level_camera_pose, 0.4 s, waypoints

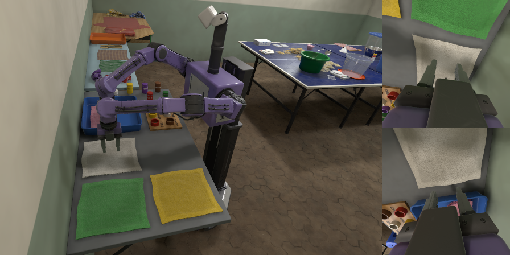R -337 719 1012, 0 100 0, -95 0 -30, 47. L -277 719 822, 0 100 0, -95 0 -31, 47. Base. Camera 1632, 6 57 82, 99 -11 0
R416680503500600500405500470047 L431680456500600500405500469047 B500500500

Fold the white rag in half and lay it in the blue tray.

R414709502500600500405500469047 L429709455
